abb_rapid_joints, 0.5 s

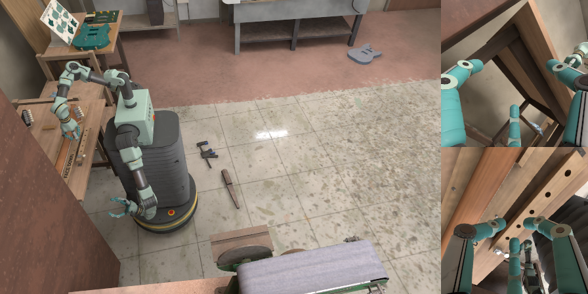R joints 118 10 -104 104 -92 90 53, 408 22 941, 0 -1 -100, -99 -13 0, 32, tips 0 -24 146, 21 12 147, -21 12 147. L joints -15 34 -59 62 -72 -139 27, 225 321 629, 82 -1 57, -56 -6 82, 104, tips 0 60 146, 52 -30 147, -52 -30 147. Torso joints 245. Base. Camera -398 1419 2339, -4 -66 -75, -100 9 -3
T_ROB_R: MoveAbsJ [118.1,9.6,-104.3,103.8,-91.5,90.5,53.4], vmax, fine, tool0;
T_ROB_R: g_MoveTo 32.3;
T_ROB_R: Set_thumb [0.0,-23.7,146.2];
T_ROB_R: Set_index [21.0,11.9,146.6];
T_ROB_R: Set_middle [-21.2,12.3,146.7];
T_ROB_L: MoveAbsJ [-14.5,34.1,-59.2,62.0,-72.4,-138.8,26.6], vmax, fine, tool0;
T_ROB_L: g_MoveTo 103.8;
T_ROB_L: Set_thumb [0.0,60.0,146.5];
T_ROB_L: Set_index [51.9,-30.0,146.6];
T_ROB_L: Set_middle [-51.7,-29.9,146.6];
Set_torso [245.0];
Set_base [0.0,0.0,0.0];

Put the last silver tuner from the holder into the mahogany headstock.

T_ROB_R: MoveAbsJ [114.9,-5.8,-101.9,94.0,-91.8,89.0,67.2], vmax, fine, tool0;
T_ROB_R: Set_thumb [0.0,-23.0,146.2];
T_ROB_R: Set_index [20.3,11.8,146.7];
T_ROB_R: Set_middle [-21.3,12.4,146.7];
T_ROB_L: MoveAbsJ [-14.5,34.2,-59.4,62.2,-72.4,-138.7,26.3], vmax, fine, tool0;
T_ROB_L: g_MoveTo 104.5;
T_ROB_L: Set_thumb [0.0,59.8,146.5];
T_ROB_L: Set_index [52.2,-30.1,146.6];
T_ROB_L: Set_middle [-52.0,-30.0,146.6];
Set_base [0.1,0.1,0.0];
